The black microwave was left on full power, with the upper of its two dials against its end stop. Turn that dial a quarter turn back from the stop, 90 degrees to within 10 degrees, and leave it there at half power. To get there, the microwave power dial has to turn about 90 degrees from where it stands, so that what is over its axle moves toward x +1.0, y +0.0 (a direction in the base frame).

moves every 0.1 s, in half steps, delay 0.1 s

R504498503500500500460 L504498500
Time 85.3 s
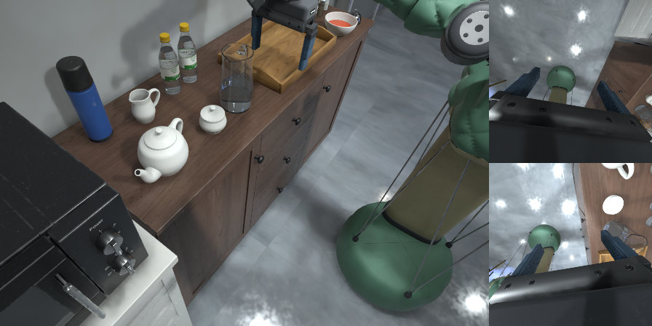C551 R523592406500600500420500560110e551562527 L601578277500600500420500560110e723537246

R502500504497498504460
R499506503490494507460
R497512504483490514462 L504496503
R494518506477486520500
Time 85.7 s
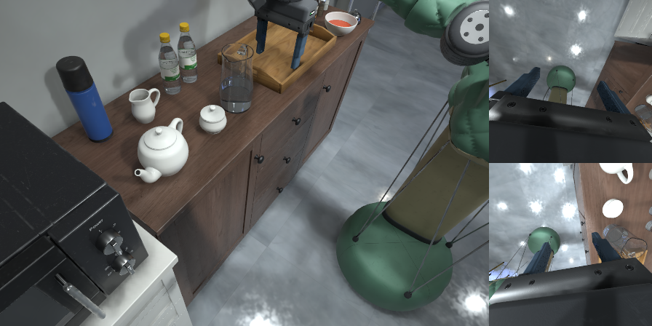C551 R522595407495600493418500557062e557558532 L601578277500600500420500560110e723537246

R492518507474486523500
R491518505474486523500
R491518505474484523500
R490516503472484524500
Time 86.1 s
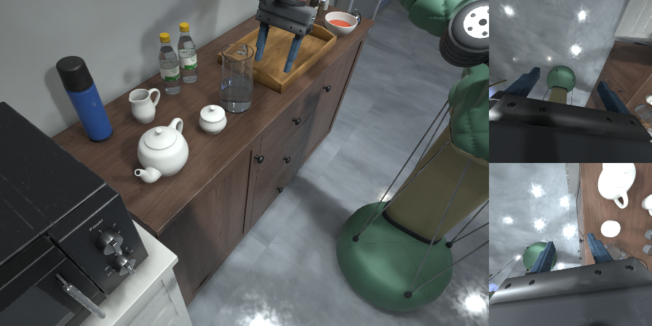C551 R520599408480594473412495548062e570553543 L601577277500600500420500560110e723537246

R492514502472486524500
R493512504472488524500
R493510504472486524500
R493508504471486522500
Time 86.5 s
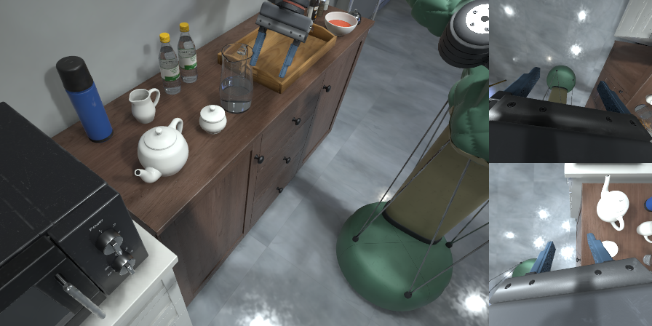C551 R517603408468582452409488540062e584554552 L601578277500600500420500560110e723537246

R494506501471488522500
R493504499472490524500
R493502499472490524500
R492500498470490523500
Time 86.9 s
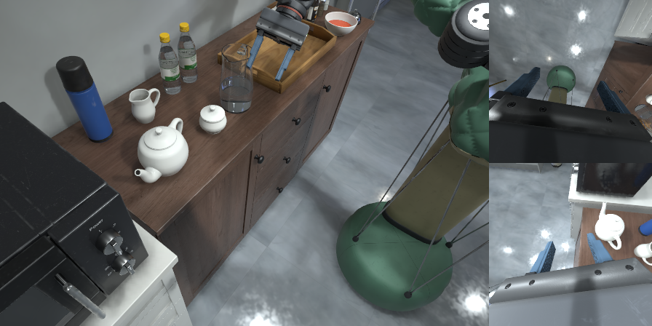C551 R515605408460563433409480535062e593557558 L601578277500600500420500560110e723537246

R492498498471490522500
R493496495471492522500e504540511
R490492490471494522500e491558509
R489486483470494523500e480580504
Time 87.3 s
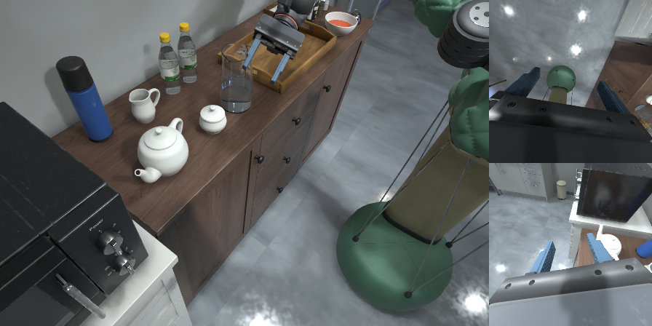C551 R513605407456540419411472535062e596566562 L601578277500600500420500560110e723537246

R490486478475496521500e471592502
R492488473483500514500e461604492
R490486469490504510500e456598485
R490484469491506509500e454580482
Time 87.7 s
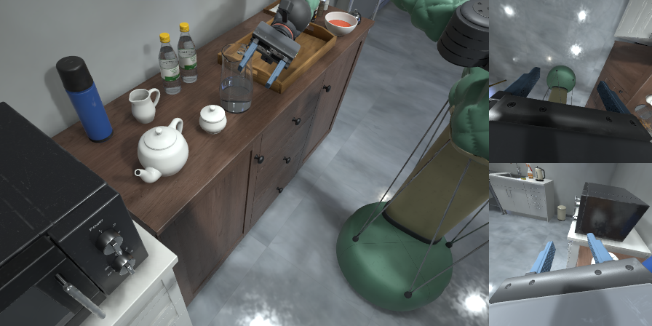C551 R510603401453522415414467539062e591586562 L601578277500600500420500560110e723537245

R490484469491504509500
R488488452496508509500e435560465
R478488426504516507500e397546433
R472492403510520506500
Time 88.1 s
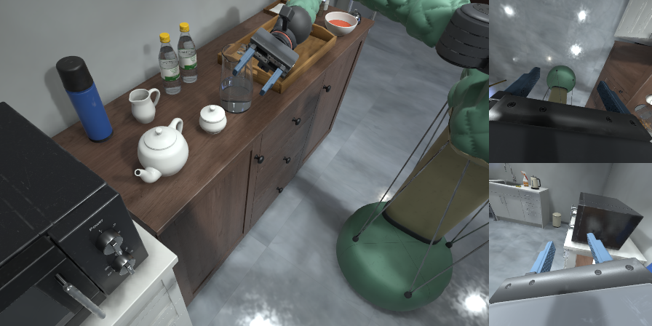C551 R506601390446517418419463545062e577599554 L601578277500600500420500560110e723537246

R470496395518522504500 L502498499
R471508397524524503500
R474510398526526502500
R474514402529526503500 L506494503
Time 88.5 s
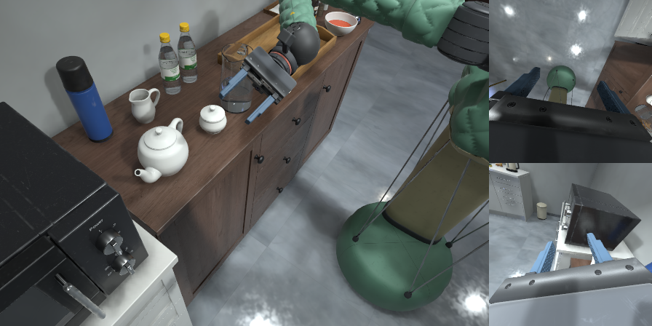C551 R498602367432528432428453552062e550594530 L601578276500600500420500560110e723536245

R474518407531524503500
R475522409531522503500
R474528411532522505500
R473528412532524508500
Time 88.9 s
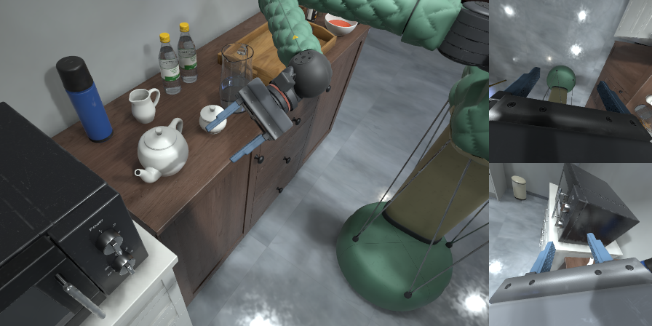C551 R492607347421539452439439551062e529587500 L601578277500600500420500560110e723536245

R472530415532522508500e440476339
R473530421533522510500e452474346
R473526426532522512500 L505496502
R473526430530520513500
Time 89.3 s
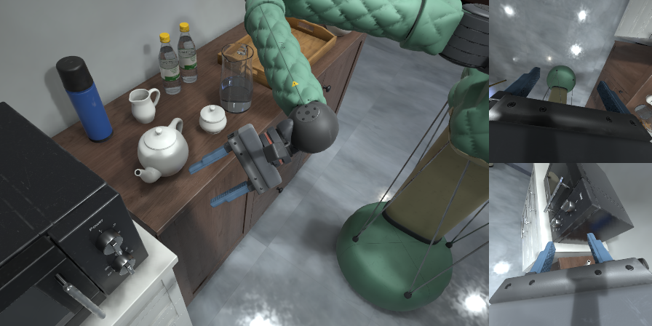C551 R484614329412541476452424543062e519582468 L601578277500600500420500560110e723537246

R474528435528520514500
R473526442527520517500e489496363
R472524445527518520500e495494370
R470520450526518522500
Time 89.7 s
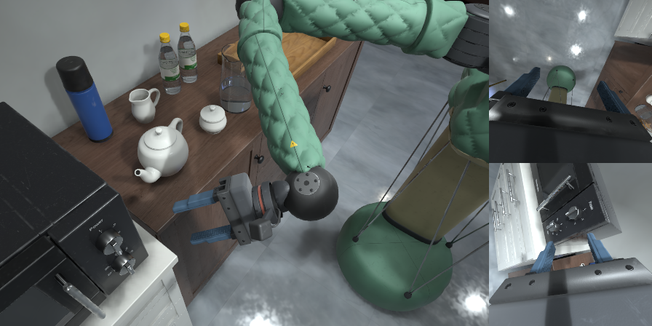C551 R478620315406533497468411532062e516580442 L601578277500600500420500560110e723536246

R473516458523518526500
R473510467522516527500
R474506478518516529500
R479502486516514530500
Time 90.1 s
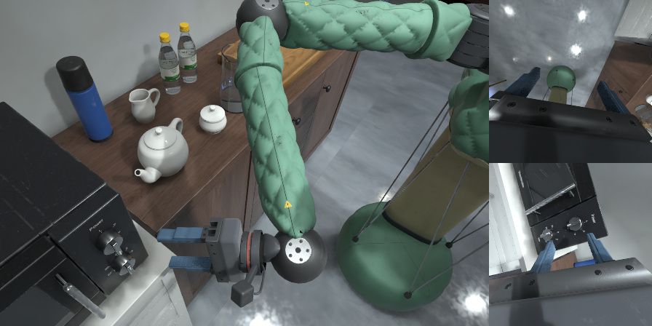C551 R471624308402513513490402520062e517581423 L601578277500600500420500560110e723536246

R485496492513512527500
R488494500509510520500e509504450
R492494502506506515500
R496492502503504510500
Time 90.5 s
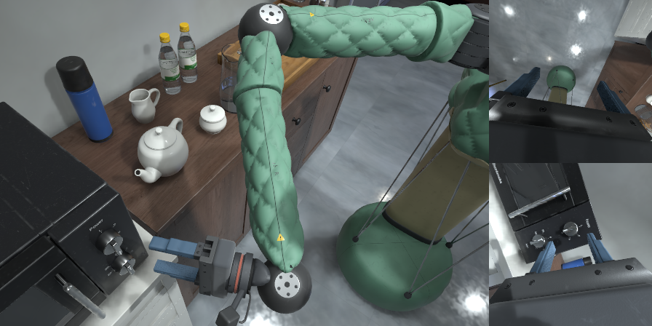C551 R467624307402495520507401512062e518580415 L601578277500600500420500560110e723536246

hold
hold
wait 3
R505492502
hold
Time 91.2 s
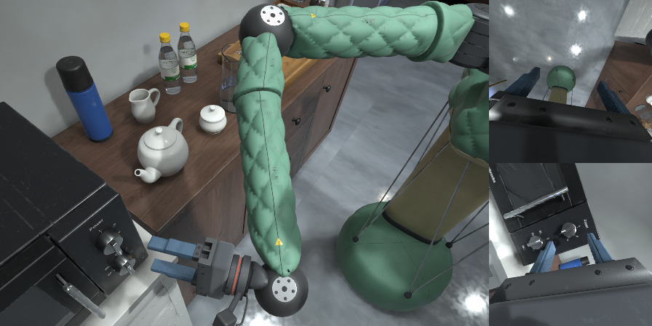C551 R467623307402494521509401512062e518580414 L601578277500600500420500560110e723536246

hold
hold
R493496504
R481498506
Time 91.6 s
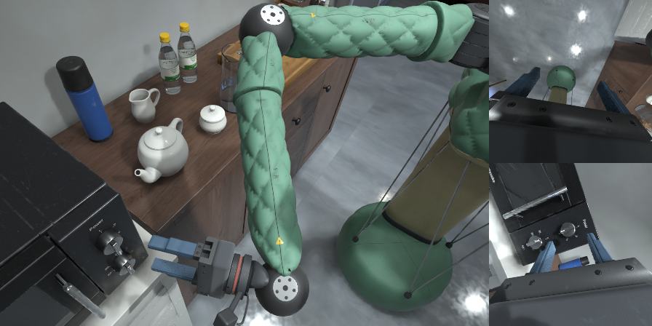C551 R467623307402494521509401512062e518580415 L601578277500600500420500560110e723536246

R467500511
R457498512
R452496512
R456496511e501508490
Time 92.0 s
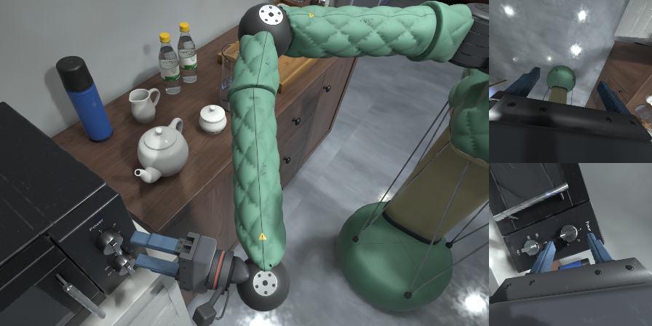C551 R457624309403494521509401512062e518582417 L601578277500600500420500560110e723536246

R462494509501498502500e501508486
R470492507e501510486
R478494505e502510483
R485496506
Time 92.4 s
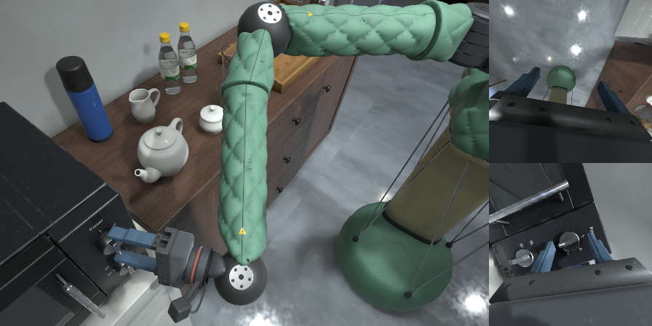C551 R449623311402493521509401511062e517581418 L601578277500600500420500560110e724536246

R493496504
hold
hold
hold
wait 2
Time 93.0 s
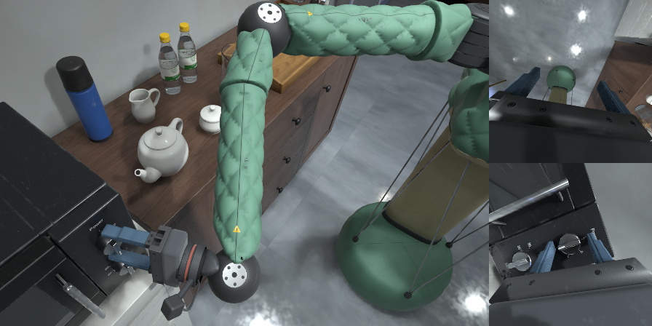C551 R448623311402493521509401511062e517581419 L601578277500600500420500560110e723536246

R504494500
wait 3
R504496500500500500460
R504496500500500500460
R503496501500500500460
R503496501500500500460
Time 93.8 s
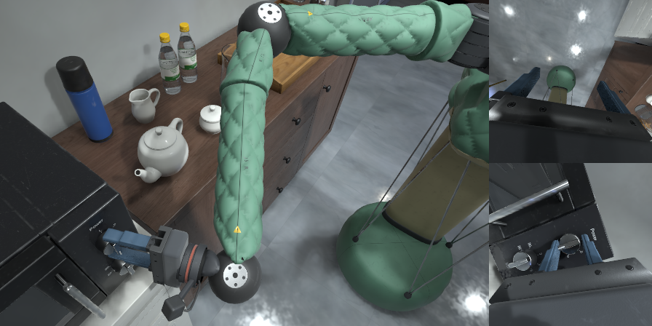C551 R448624311402494521509401511038e517581419 L601578277500600500420500560110e723536246

R503492501498500501490
R503492501498500501490
R503492501504500498490
R503492501510500493500
R503492501517500489500
R503492501523500483500
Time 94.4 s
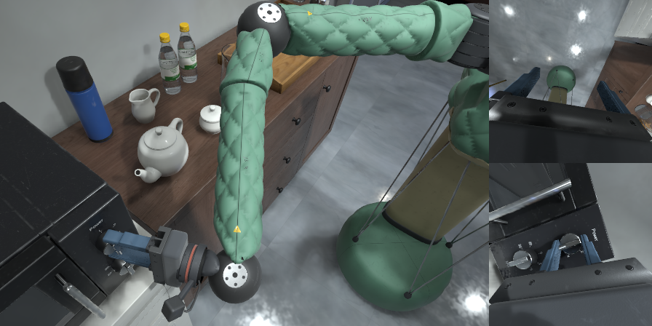C551 R448624311402496520505400507039e517580419 L601578277500600500420500560110e724536246

R503492501526500481500e504490482
R503492501528500480500e505486479
R503492501529500478500e505488479
R503492501529500478500e505490479
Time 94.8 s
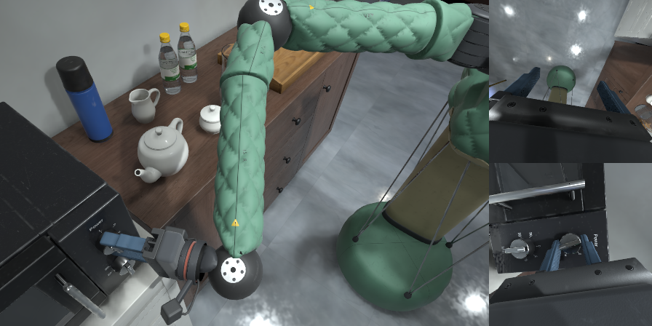C551 R448624311402507521490401486039e518576419 L601578277500600500420500560110e724536246

R503492501528500480500
R503492501528500480500
R503492501528500480500
R503492501528500480500
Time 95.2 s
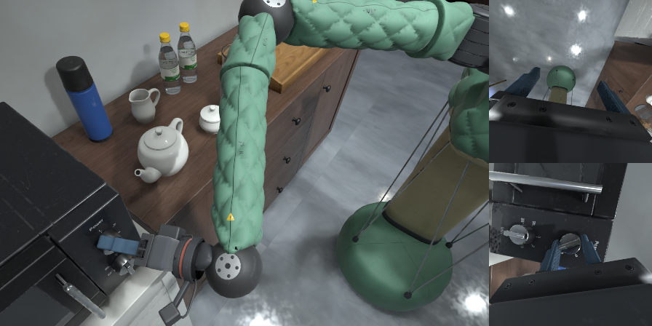C551 R448624311404518523474410465039e518573419 L601578277500600500420500560110e724536246

R503492501528500480500
R503492501528500480500e508492464
R504492503528500480500e508490461
R504492503528500480500
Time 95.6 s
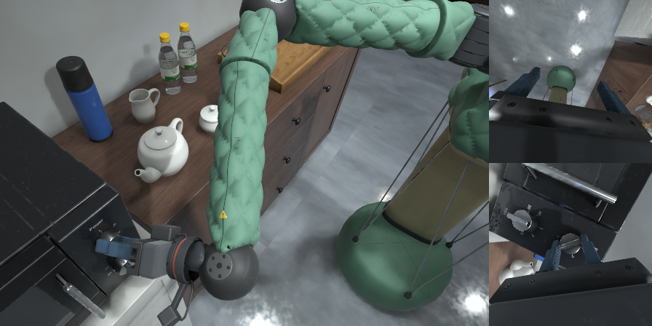C551 R448624311408528528461425447039e519569416 L601578277500600500420500560110e724536246

R504492503528502480500
R504492503530502479500
R503492501528500480500
R503492501528500480500
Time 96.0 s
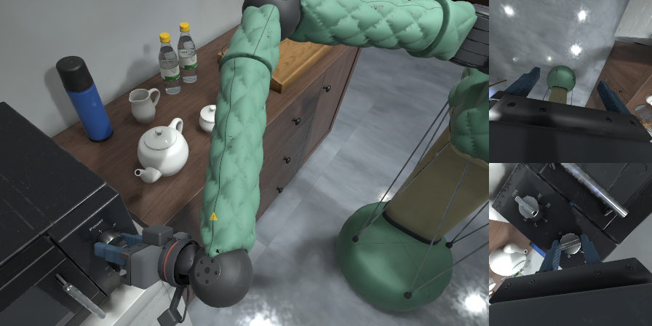C551 R449624311413535535450445433039e520568412 L601578277500600500420500560110e724536246

R504492503530502479500e512500448
R504492503528502480500e512502448
R504492503526500481500e512504450
R504492503524500485500
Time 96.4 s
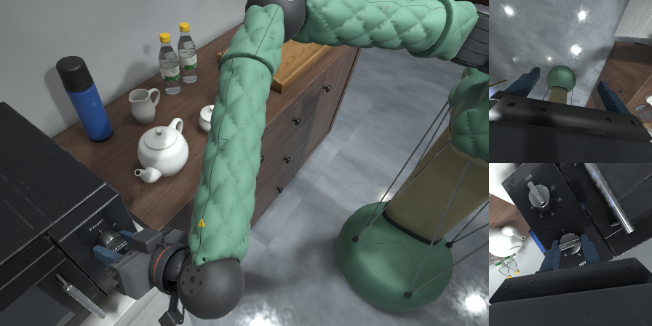C551 R449624312420540543443469424039e522565407 L601578277500600500420500560110e724536246

R504492503518502488500
R503492501514502492500
R503492501509500495500
hold
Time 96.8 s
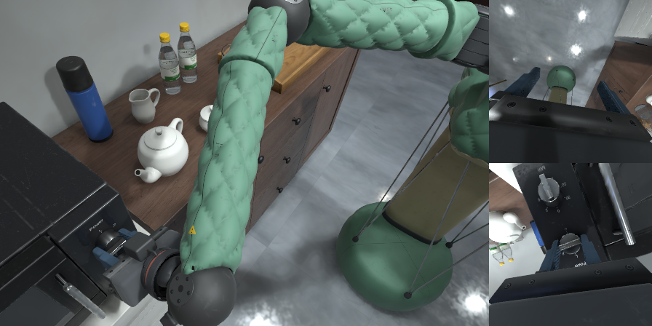C551 R449624312423542549441485421039e523565404 L601578277500600500420500560110e724536246

hold
R505496502500500500500
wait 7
R505496502500500500536
hold
hold
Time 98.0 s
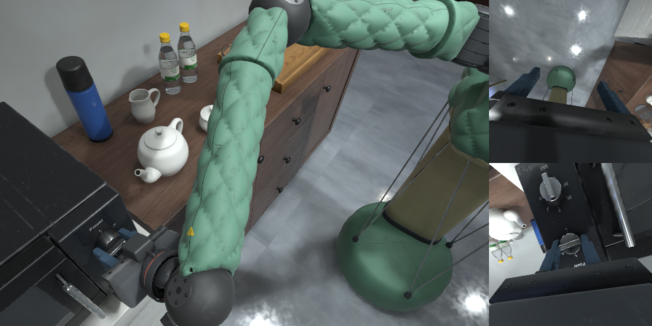C551 R449624312424542549441486421039e523565404 L601578277500600500420500560110e724536246

hold
R503496501
hold
hold
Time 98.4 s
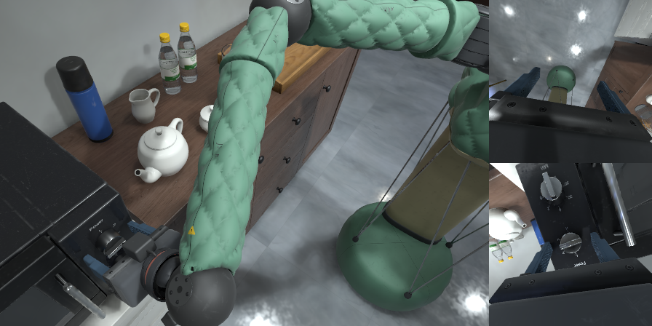C551 R449624312424542549441486421075e523565404 L601578277500600500420500560110e723536246

R510492497499500503500
R519484489
R533476482
R546470472
